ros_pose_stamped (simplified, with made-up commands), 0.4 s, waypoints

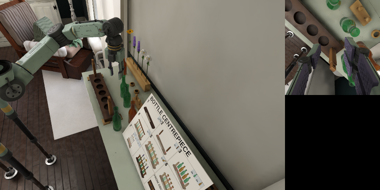R 729 -100 252, 0 0 -100, 71 -70 0, 42. Base. Camera 517 -768 781, 36 62 -70, 89 -44 6
pose: {position: {x: 0.7292, y: -0.0998, z: 0.2523}, orientation: {x: 0.923, y: 0.386, z: 0.000, w: 0.001}}
gripper: {position: 0.0423}
base: {forward: 0.0000, left: 0.0000, turn_left: 0.000}

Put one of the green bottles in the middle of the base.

pose: {position: {x: 0.7282, y: -0.0994, z: 0.2530}, orientation: {x: 0.923, y: 0.386, z: 0.000, w: 0.001}}
base: {forward: 0.0551, left: -0.0040, turn_left: -0.034}
